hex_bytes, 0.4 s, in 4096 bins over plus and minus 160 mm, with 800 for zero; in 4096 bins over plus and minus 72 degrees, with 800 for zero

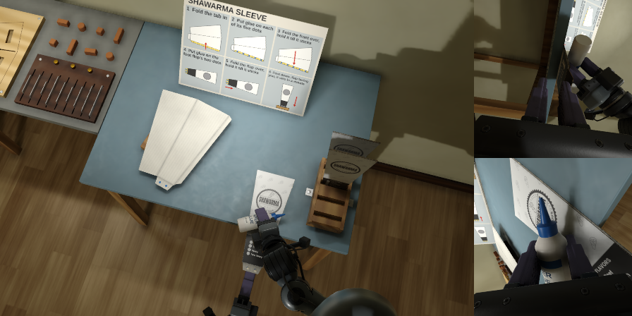R 67 1279 291, -18 69 70, 17 72 -67, 39. L 33 1328 139, 27 0 96, 0 -100 0, 20. Base. Camera 2091, 0 94 35, 100 0 0

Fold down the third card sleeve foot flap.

800800800800800800FD18028B284E800800800C98800800800
